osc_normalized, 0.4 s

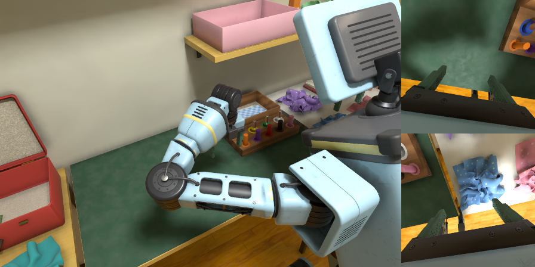R 396 -271 168, 1 0 -100, -1 -100 0, 107. L 424 276 158, 4 -1 -100, 0 -100 1, 97. Base. Camera -148 611 762, 72 -31 -63, -44 -89 -7

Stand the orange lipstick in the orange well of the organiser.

[0.000, 0.000, 0.000, 0.000, 0.000, 0.000, -0.95, -0.136, 0.310, 0.052, 0.000, 0.027, -0.001, -1.00, 0.000, 0.000, 0.000]
